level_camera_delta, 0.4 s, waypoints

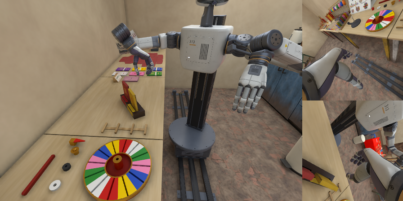R -56 292 747, 3 93 -36, 89 13 43, 41, tips 14 19 125, 21 75 126, 4 75 126, -13 75 122, -28 78 109. L 329 308 460, 0 100 0, 58 1 81, 96, tips 15 13 123, 21 -106 124, 4 -106 125, -13 -107 121, -28 -104 102. Base. Camera 525, -2 54 84, 100 4 0

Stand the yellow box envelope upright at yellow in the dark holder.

done
